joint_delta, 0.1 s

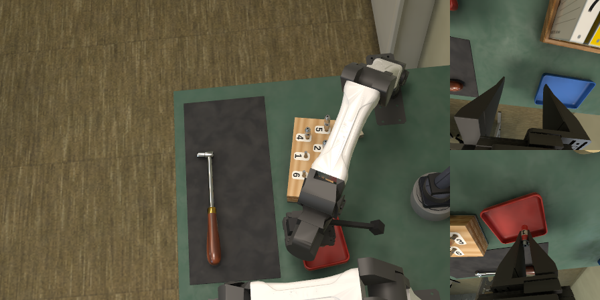R joints 62 40 65 70 99 59, 260 92 55, 18 0 -98, -4 100 -1, 12. L joints 1 23 80 76 91 -1, 396 297 104, 1 1 -100, 3 100 1, 75. Camera 363 602 1553, 6 -45 -89, -99 6 -9

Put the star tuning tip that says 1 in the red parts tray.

R501500536464500500490
